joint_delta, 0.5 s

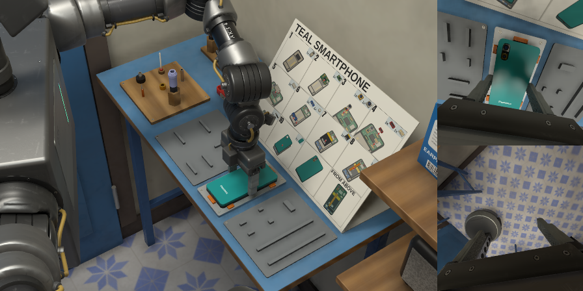R joints -15 121 7 119 -66 22 130, 372 -516 1058, 0 0 -100, 0 -100 0, 110. L joints 91 18 -111 103 -69 -4 16, 480 129 852, 0 -1 -100, 37 -93 1, 72. Torso joints 742. Base. Camera 260 -795 1939, 12 69 -72, 98 -19 -1

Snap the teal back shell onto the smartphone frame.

R492504504495503503500500 L486494477478527492484490 T499 B500500500
